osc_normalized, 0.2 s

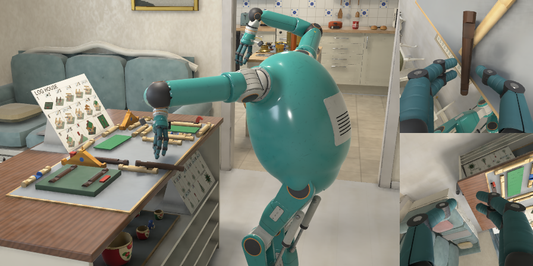R 415 -328 316, 25 7 -97, -1 100 7, 32, tips 0 -25 145, 12 24 147, -12 24 147. L 332 415 71, -35 50 -79, 73 -38 -56, 31, tips 0 24 146, 12 -23 147, -12 -24 147. Base. Camera -760 1648 669, 56 -77 -30, -81 -59 -1

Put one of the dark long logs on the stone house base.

[0.000, 0.000, 0.000, 0.000, 0.000, 0.000, 0.49, 0.000, 0.000, 0.000, 0.000, 0.000, 0.000, 0.000, 0.000, 0.000, -0.008, 0.032, -0.037, 0.005, 0.002, -0.011, 0.51, 0.000, 0.000, 0.000, 0.000, 0.000, 0.000, 0.000, 0.000, 0.000, 0.000, 0.000, 0.000]
